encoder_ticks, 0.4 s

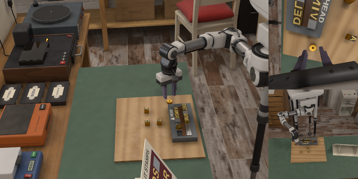R joints 100 86 -84 121 -90 98 -81, 558 -262 59, -1 0 -100, 97 22 -1, 37. Torso joints 626. Base. Camera 1080 1266 1150, -19 -81 -55, -96 26 -5
3182,3029,1097,3429,1029,3159,1123,37,626,0,0,2048

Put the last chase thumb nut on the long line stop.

3186,3025,1088,3424,1021,3155,1081,37,626,0,0,2048
